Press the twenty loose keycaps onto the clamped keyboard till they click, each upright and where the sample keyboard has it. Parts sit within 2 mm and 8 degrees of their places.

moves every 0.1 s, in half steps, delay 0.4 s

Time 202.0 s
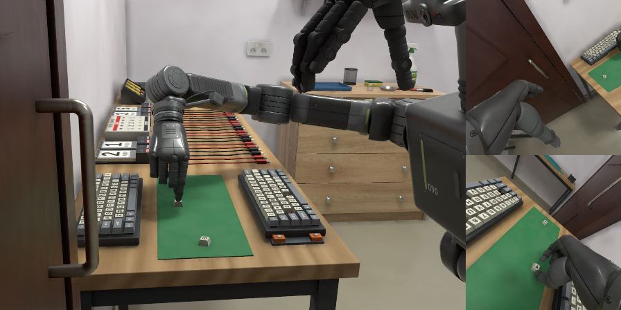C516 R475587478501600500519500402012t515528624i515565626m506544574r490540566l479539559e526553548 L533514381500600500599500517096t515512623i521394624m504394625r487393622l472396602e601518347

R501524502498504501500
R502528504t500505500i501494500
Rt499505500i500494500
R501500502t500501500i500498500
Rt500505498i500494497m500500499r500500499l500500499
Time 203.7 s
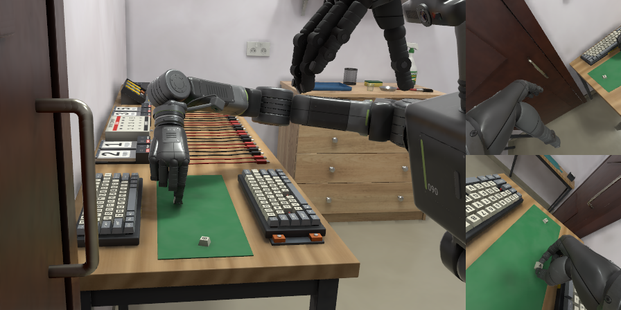C516 R475588478500600500516500401002t515534624i516558626m506544568r490541560l478541554e526555550 L533515381500600500599500517096t515512623i521394624m504394625r487393622l472396602e601518347

R572482473497576499500e523446531
R565478474497578499500
R565472474499578498500
R566476476499580498500e500436470
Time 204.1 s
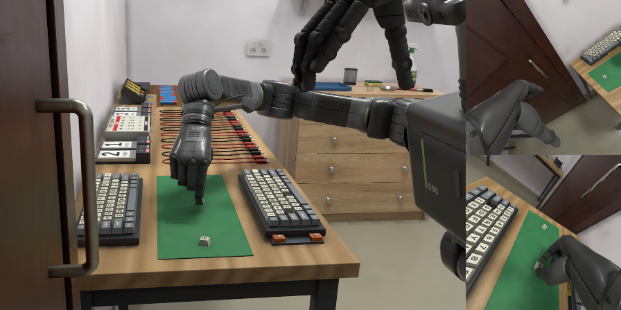C516 R488587473499600501489501401002t515534624i516558626m506544567r491541560l478541554e531551560 L533514381500600500599500517096t515512623i521394624m504394625r487393622l472396602e601518346

R567484473499584498500e494428446
R572492473499586498500
R582494467499582498500
R592496464500576500500
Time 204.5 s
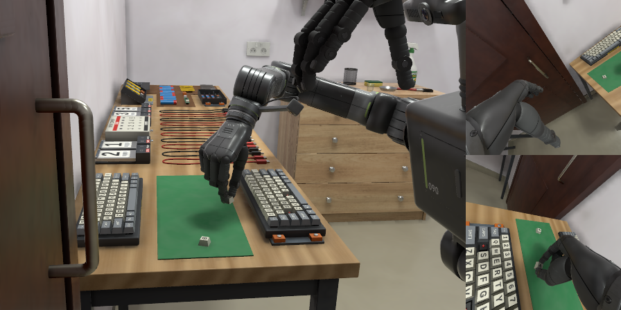C516 R503582467500600500436500423002t515534624i516558626m506544567r491541560l478541554e534537562 L533514381500600500599500517096t515512623i521394624m504394625r487393622l472396602e601518346

R581500468500554500500
R557502479500528500500
R529502491
R513500500
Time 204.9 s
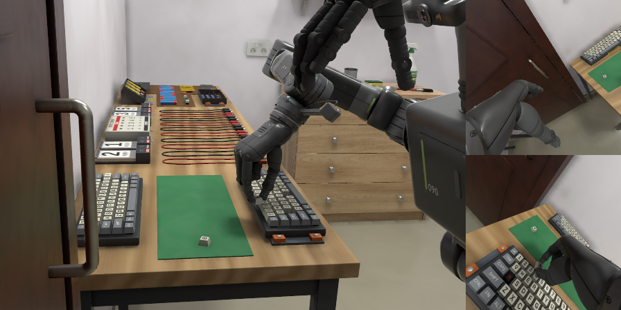C516 R516581462500600500407500464002t515534624i516558626m506544567r491541560l478541554e532527551 L533515381500600500599500517096t515512623i521394624m504394625r487393622l472396602e601518347

hold
hold
hold
hold
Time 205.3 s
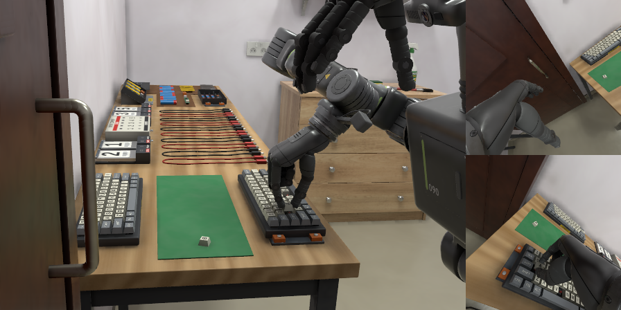C516 R527581457499600500401499488002t515534624i516558626m506544567r491541560l478541554e531521536 L533515380500600500599500517096t515512623i521394624m504394625r487393622l472396602e601518347

R502502504t501505499e503494501
R502506504500498500500t500502499i500497499e501498502
R502504504t500500499i500501500
Rt500499500
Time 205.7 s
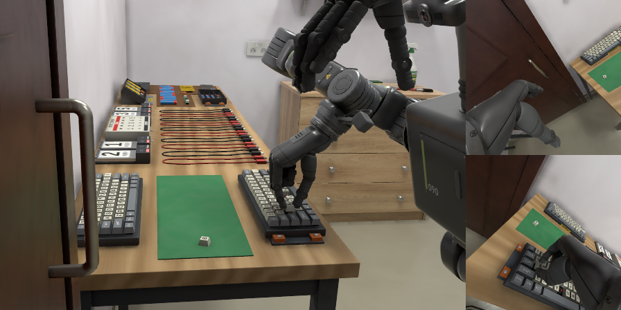C516 R528581457499600500401499488002t515534624i516558626m506544567r491541560l478541554e531521536 L533515381500600500599500517096t515512623i521394624m504394625r487393622l472396602e601518347

Rt500499500i500503500
Rt500498500i499504500
Rt500496500i499507500
Rt500496500i499509500m500500502r500500502l500499502
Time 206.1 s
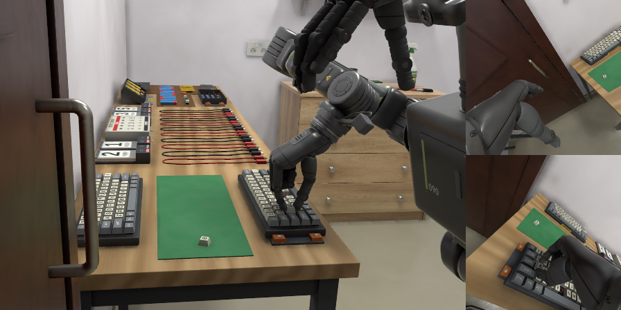C516 R528582457499600500401499487004t515532624i516558626m506544567r491541560l478541554e532521536 L533515381500600500599500517096t515512623i521394624m504394625r487393622l472396602e601519347

Ri499508500m500501503r500500503l501498503
Rt500499500i499506500m500501504r499500503l500499504
R506494503500500496500t500501500m500500502l500499502
R512488505500500491500i499501500m500500502r500500502l500500502
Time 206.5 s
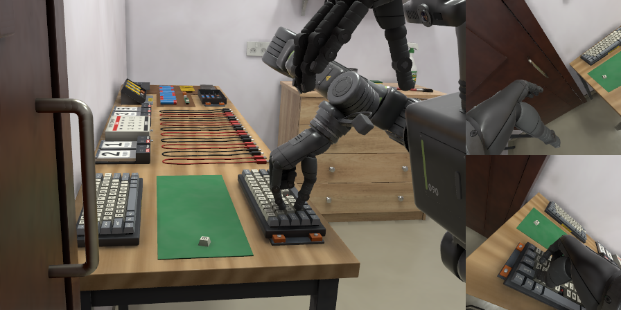C516 R528582457500600500401500487009t515529625i516562625m506544567r491541560l478541554e532521536 L533515381500600500599500517096t515512623i521394624m504394625r487393622l472396602e601519347

R517486507502500487500i500498500m500500502r500500502
R523490508501500486500i500497500
R519500506501500488500r500500501
R511508503501500493500i500498500m500499501
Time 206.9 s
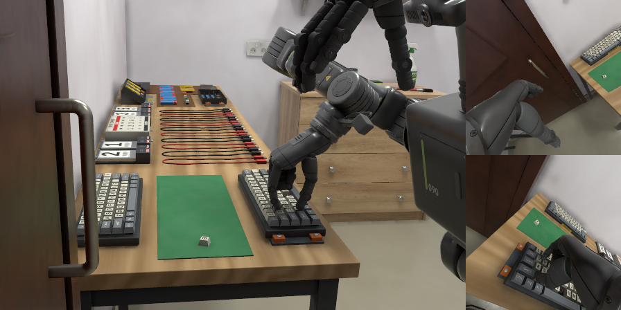C516 R528582457501600500401501487015t515527625i515569625m506545571r490541563l478539558e532521536 L533515381500600500599500517096t515512623i521394624m504394625r487393622l472396602e601519347

R504520503
R502528504
R504532503m500500501
R506530503
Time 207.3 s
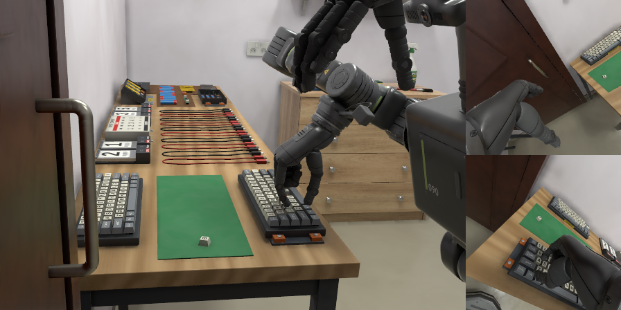C516 R532580458509600501401509487013t515528625i515567625m506544573r490541565l478539559e532521538 L533515381500600500599500517096t515512623i521394624m504394625r487393622l472396602e601518347

R508520502
R508504502i499504503
R508488502i499505503
R506474503
